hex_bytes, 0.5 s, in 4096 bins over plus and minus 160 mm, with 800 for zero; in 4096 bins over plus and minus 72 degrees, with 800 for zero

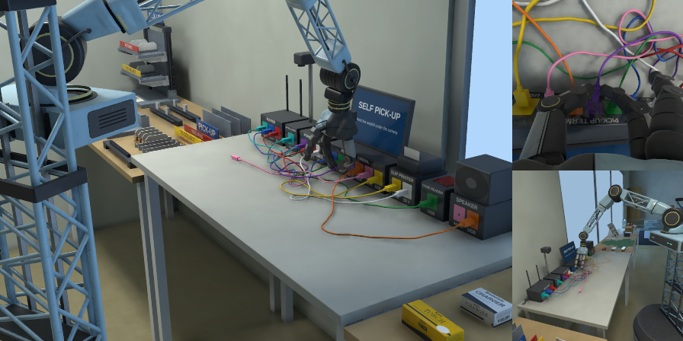R 207 648 1876, -1 98 20, -60 -16 79, 7, tips 0 -17 175, 30 95 176, 0 13 177, -30 95 176. Base. Camera 705, -1 33 94, 100 4 0

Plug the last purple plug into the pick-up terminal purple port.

7457E580E800800800FFF800800800800800800800800800800800800800800800
